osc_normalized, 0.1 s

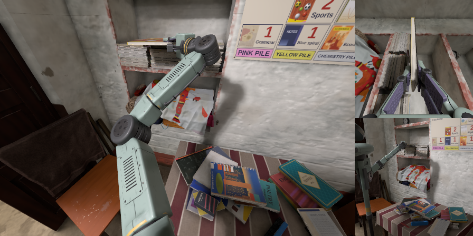R 923 36 740, 83 55 0, 0 0 100, 12. Base. Head 0 36. Camera 244 0 815, 81 0 -59, 0 -100 0

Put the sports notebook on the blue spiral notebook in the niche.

[0.126, -0.032, -0.009, -0.006, -0.005, 0.008, 1.00, 0.000, 0.000, 0.000, 0.000, 0.000]
